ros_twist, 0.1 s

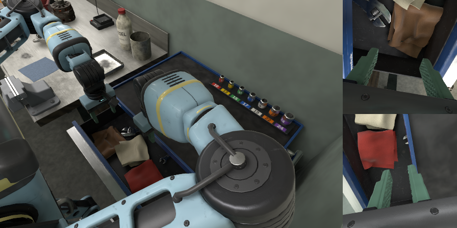R 391 -104 231, 0 0 -100, 100 -1 0, 26. L 333 143 161, 0 5 -100, -100 1 0, 66. Base. Camera 188 -381 761, 44 45 -78, 73 -69 1

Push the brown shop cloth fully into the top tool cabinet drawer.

right_twist: {linear: {x: 0.000, y: 0.000, z: 0.000}, angular: {x: 0.00, y: 0.00, z: 0.00}}
right_gripper: {position: 0.026}
left_twist: {linear: {x: -0.020, y: 0.011, z: -0.149}, angular: {x: 0.15, y: 0.00, z: 0.00}}
left_gripper: {position: 0.068}
cmd_vel: {linear: {x: 0.000, y: 0.000}, angular: {z: 0.00}}
